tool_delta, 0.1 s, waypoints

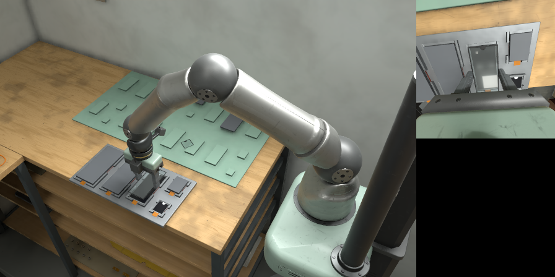R -205 944 815, 1 100 0, 86 -1 -51, 59. Base. Camera 990, -1 69 73, 100 1 0

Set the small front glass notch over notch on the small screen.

R498499503500500500497 B500500500
